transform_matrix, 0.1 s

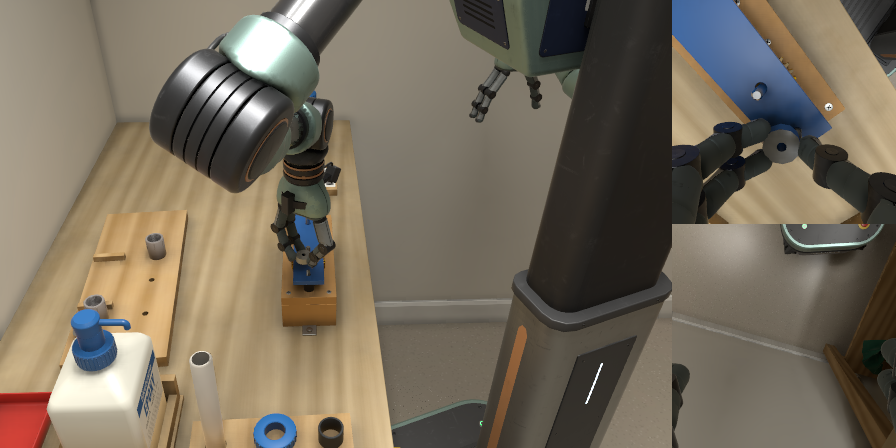R 395 -212 188, 0 0 -100, 0 100 0, 126, tips 0 -75 146, 12 74 147, -12 74 147. L 155 332 134, 2 1 -100, -88 -48 -3, 16, tips 0 17 146, 12 -17 147, -12 -15 146. Base. Camera -568 579 751, 74 -31 -59, -38 -93 1
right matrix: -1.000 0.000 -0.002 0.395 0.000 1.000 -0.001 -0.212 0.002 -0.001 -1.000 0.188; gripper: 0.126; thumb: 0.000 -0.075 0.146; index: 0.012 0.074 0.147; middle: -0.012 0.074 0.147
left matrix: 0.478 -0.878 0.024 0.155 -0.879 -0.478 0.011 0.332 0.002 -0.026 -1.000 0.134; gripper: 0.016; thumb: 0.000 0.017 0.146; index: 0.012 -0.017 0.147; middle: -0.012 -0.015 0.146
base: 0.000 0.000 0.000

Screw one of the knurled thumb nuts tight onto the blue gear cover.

right matrix: -1.000 0.000 -0.003 0.395 0.000 1.000 -0.001 -0.211 0.003 -0.001 -1.000 0.188
left matrix: 0.502 -0.865 0.019 0.143 -0.865 -0.502 0.012 0.325 -0.001 -0.022 -1.000 0.130; gripper: 0.001; thumb: 0.000 0.008 0.142; index: 0.012 -0.007 0.143; middle: -0.012 -0.009 0.144
